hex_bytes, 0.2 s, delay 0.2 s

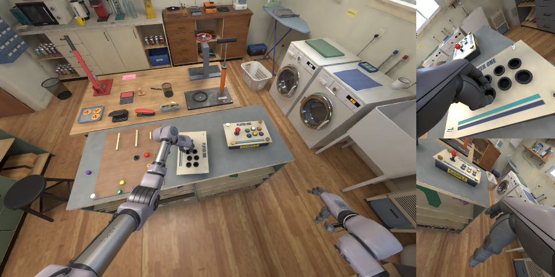R 459 661 81, 0 100 0, 20 0 98, 96, tips 15 -12 123, 26 105 124, 5 106 125, -16 106 122, -40 102 103. L -130 779 407, 0 100 0, -98 0 -22, 13, tips 15 -33 124, 22 -61 125, 5 -61 125, -11 -40 66, -27 -38 59. Base. Head 11 57. Camera 855, 0 84 54, 100 0 0

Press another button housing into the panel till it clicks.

80080080080080080000080080080080080080080080080080080080080080080082980E850800800800DC9800800800800800800800800800800800800800800800800800800800800
